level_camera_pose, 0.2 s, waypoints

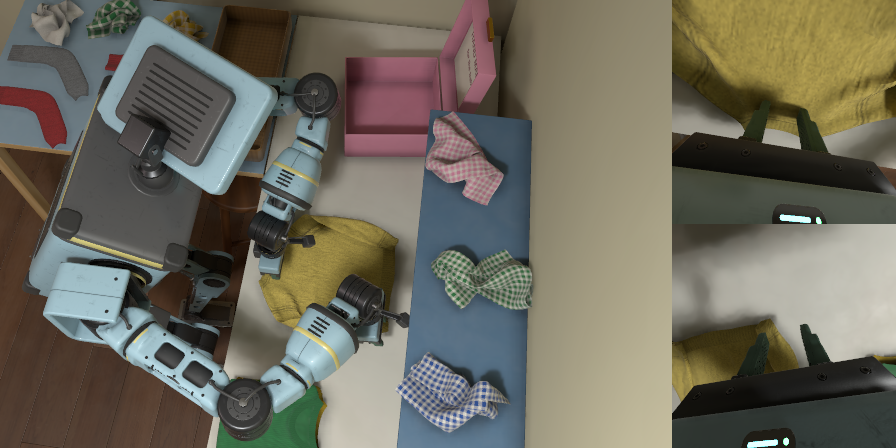R 85 1525 482, 24 97 -3, -14 0 -99, 45. L -155 1599 668, 2 100 1, -15 1 -99, 39. Base. Camera 2399, -1 90 44, 100 1 0
R521881370524597497486500401045 L461900417502600501485501401039 B500500500

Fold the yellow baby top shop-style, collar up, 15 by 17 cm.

L461896415
